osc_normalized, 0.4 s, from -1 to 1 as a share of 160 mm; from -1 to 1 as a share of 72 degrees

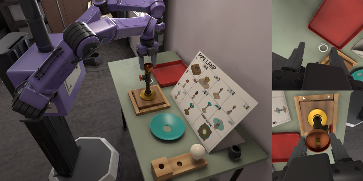R 479 107 1003, 0 -1 -100, -90 -44 0, 55. L 529 390 992, 0 0 -100, 69 -73 0, 59. Base. Camera 491 -720 1545, -7 76 -65, 100 5 -5

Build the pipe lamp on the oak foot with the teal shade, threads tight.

[0.001, 0.002, -0.001, 0.000, 0.000, 0.000, -0.49, 0.000, 0.000, 0.000, 0.000, 0.000, 0.000, -0.25, 0.000, 0.000, 0.000]
